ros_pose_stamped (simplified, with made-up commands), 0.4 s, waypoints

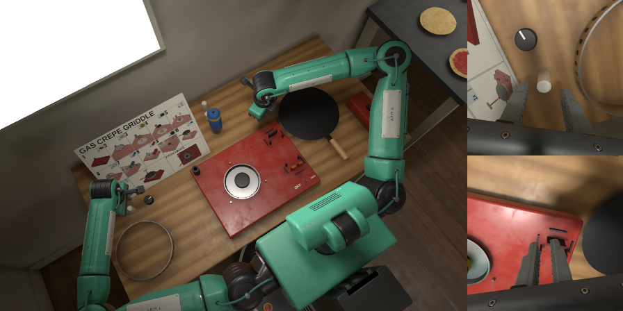R 527 -118 191, 0 0 -100, 38 -93 0, 15. L 528 466 94, -1 0 -100, -87 50 1, 42. Base. Camera 74 235 1280, 33 -16 -93, -52 -85 -4
right_pose: {position: {x: 0.5268, y: -0.1181, z: 0.1908}, orientation: {x: -0.981, y: -0.192, z: 0.000, w: 0.002}}
right_gripper: {position: 0.0146}
left_pose: {position: {x: 0.5280, y: 0.4665, z: 0.0938}, orientation: {x: 0.500, y: -0.866, z: -0.002, w: 0.006}}
left_gripper: {position: 0.0424}
base: {forward: 0.0000, left: 0.0000, turn_left: 0.000}

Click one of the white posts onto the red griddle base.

right_pose: {position: {x: 0.5266, y: -0.1189, z: 0.1909}, orientation: {x: -0.981, y: -0.195, z: 0.001, w: 0.005}}
left_pose: {position: {x: 0.5311, y: 0.4743, z: 0.0833}, orientation: {x: 0.500, y: -0.866, z: -0.004, w: 0.002}}
base: {forward: 0.0007, left: 0.0000, turn_left: 0.000}
